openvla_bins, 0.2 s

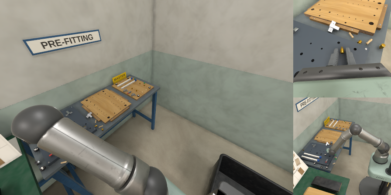R -447 215 776, 12 -5 99, 99 9 -12, 21. Base. Camera 674, 0 -77 -63

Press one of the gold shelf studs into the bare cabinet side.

128 128 128 128 127 127 49 128 128 128
